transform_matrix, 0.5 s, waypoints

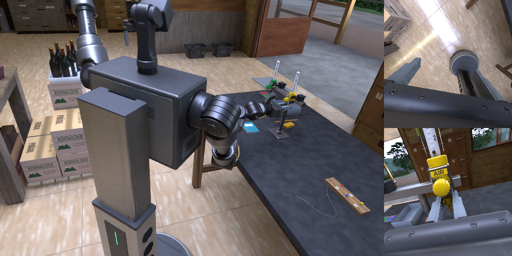R 692 -379 236, 76 -65 1, -65 -76 0, 18. L 474 420 435, 0 0 -100, 0 -100 0, 110. Base. Camera -572 -505 820, 74 39 -54, 50 -86 6
right matrix: -0.006 -0.646 0.763 0.692 0.003 -0.763 -0.646 -0.379 1.000 -0.002 0.007 0.236; gripper: 0.018
left matrix: 1.000 0.000 0.001 0.474 0.000 -1.000 0.000 0.420 0.001 0.000 -1.000 0.435; gripper: 0.110
base: 0.000 0.000 0.000

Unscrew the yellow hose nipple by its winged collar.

right matrix: 0.002 -0.821 0.571 0.691 0.002 -0.571 -0.821 -0.379 1.000 0.003 0.001 0.230; gripper: 0.001
left matrix: 1.000 0.000 0.000 0.475 0.000 -1.000 0.000 0.419 0.000 0.000 -1.000 0.435
